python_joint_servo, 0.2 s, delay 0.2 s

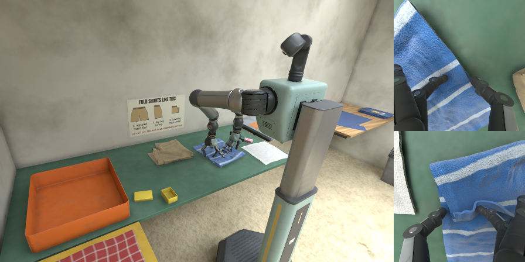R joints 82 20 -124 87 -53 -6 60, 503 -128 27, 1 0 -100, -12 99 0, 58, tips 0 -34 145, 23 102 129, 0 42 146, -23 101 131. L joints 82 16 -123 83 -55 -4 32, 510 104 29, 0 1 -100, 59 81 1, 43, tips 0 31 145, 23 -103 129, 0 -30 147, -23 -99 132. Torso joints 857. Base. Camera -549 945 830, 75 -51 -42, -53 -84 7
right.servo_j([1.437, 0.354, -2.159, 1.512, -0.923, -0.103, 1.046])
right.gripper.move(0.058)
right.move_thumb(0.000, -0.034, 0.145)
right.move_index(0.023, 0.102, 0.129)
right.move_middle(0.000, 0.042, 0.146)
right.move_ring(-0.023, 0.101, 0.131)
left.servo_j([1.427, 0.280, -2.139, 1.447, -0.963, -0.077, 0.555])
left.gripper.move(0.043)
left.move_thumb(0.000, 0.031, 0.145)
left.move_index(0.023, -0.103, 0.129)
left.move_middle(0.000, -0.030, 0.147)
left.move_ring(-0.023, -0.099, 0.132)
torso.move(0.857)
base.move(0.000, 0.000, 0.000)

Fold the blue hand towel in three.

right.servo_j([1.437, 0.334, -2.154, 1.435, -0.927, -0.059, 1.005])
right.move_thumb(0.000, -0.037, 0.145)
right.move_index(0.023, 0.103, 0.129)
right.move_middle(0.000, 0.038, 0.147)
right.move_ring(-0.023, 0.103, 0.129)
left.servo_j([1.425, 0.274, -2.131, 1.395, -0.969, -0.049, 0.552])
left.gripper.move(0.056)
left.move_thumb(0.000, 0.037, 0.145)
left.move_index(0.023, -0.102, 0.129)
left.move_middle(0.000, -0.036, 0.147)
left.move_ring(-0.023, -0.102, 0.129)
